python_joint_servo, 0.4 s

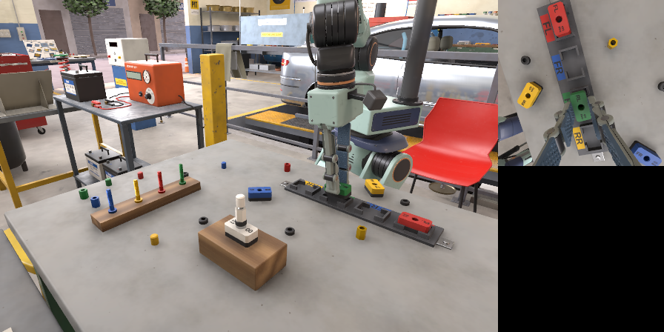R joints -30 44 22 82 -10 59 -62, 411 411 934, -11 4 -99, 91 40 -9, 25. Torso joints 359. Base. Camera 793 847 1201, -37 -84 -39, -91 40 -1
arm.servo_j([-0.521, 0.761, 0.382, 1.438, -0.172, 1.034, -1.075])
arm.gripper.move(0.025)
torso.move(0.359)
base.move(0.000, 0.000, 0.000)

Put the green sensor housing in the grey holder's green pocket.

arm.servo_j([-0.518, 0.768, 0.381, 1.439, -0.175, 1.027, -1.082])
arm.gripper.move(0.000)
